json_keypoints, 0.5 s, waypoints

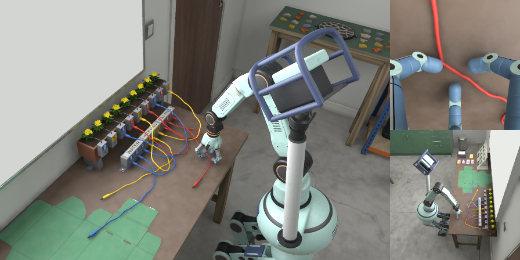R 337 -79 4, 0 0 -100, 89 -45 0, 37, tips 0 -27 133, 23 14 133, -23 13 132. Base. Camera -55 1090 1228, 29 -70 -65, -89 -44 8
{"arm": {"points": [337.0, -79.6, 124.0, 311.3, -66.4, 4.0, 362.6, -92.1, 3.9], "thumb": [0.0, -26.9, 133.0], "index": [23.1, 13.5, 132.7], "middle": [-22.8, 13.2, 132.4]}, "base": [0.0, 0.0, 0.000]}

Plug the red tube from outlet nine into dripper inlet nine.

{"arm": {"points": [336.6, -79.5, 163.4, 311.0, -66.4, 43.4, 362.1, -92.0, 43.3], "thumb": [0.0, -26.7, 132.9], "index": [23.8, 13.4, 132.8], "middle": [-23.5, 13.6, 132.5]}}
